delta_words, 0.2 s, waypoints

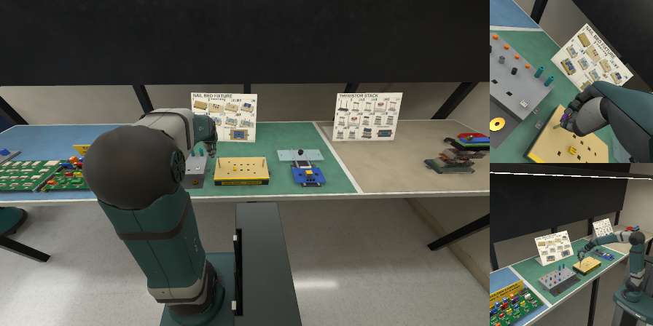R -153 483 582, 0 100 0, -3 0 100, 8, tips 15 36 124, 20 59 125, 4 59 126. Base. Head -92 43. Camera 648, 0 68 73, 100 0 0

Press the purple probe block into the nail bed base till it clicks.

R right 0 close 8t501519493i500486495m500492497 B443500500
